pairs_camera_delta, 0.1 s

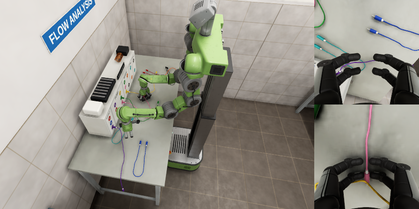R -115 -53 1696, -1 62 78, -85 40 -33, 11, tips 19 -14 131, 18 13 131, -18 14 131, -18 -13 131. L -205 208 1303, 0 62 78, 21 76 -61, 26, tips 18 21 130, 18 -21 131, -18 -21 131, -18 21 130. Base. Camera 1284, 0 -63 -78

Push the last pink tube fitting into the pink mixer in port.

R: position x=+0 y=+0 z=+0 grip=-7 thumb thumb_x=+0 thumb_y=+4 thumb_z=+0 index index_x=+0 index_y=-5 index_z=+0 middle middle_x=+0 middle_y=-1 middle_z=+0 ring ring_x=+0 ring_y=+1 ring_z=+0 | L: position x=+0 y=+0 z=+0 grip=-1 thumb thumb_x=+0 thumb_y=+0 thumb_z=-1 index index_x=+0 index_y=+0 index_z=+0 middle middle_x=+0 middle_y=+0 middle_z=+0 ring ring_x=+0 ring_y=+0 ring_z=+0 | base forward=+0 left=+0 turn_left=+0.0
